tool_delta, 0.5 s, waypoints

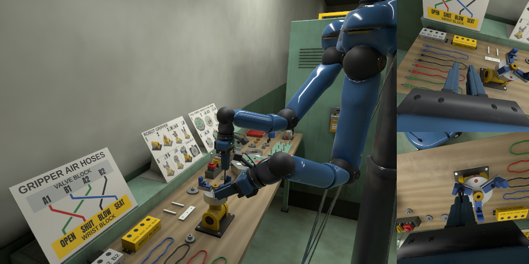R 104 476 1052, 0 100 0, -44 0 -90, 4. L 62 443 774, -74 57 35, 43 0 90, 20. Base. Camera 1542, -1 29 96, 100 3 0

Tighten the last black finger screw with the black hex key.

R499502501500500635496 L500500500 B500500500
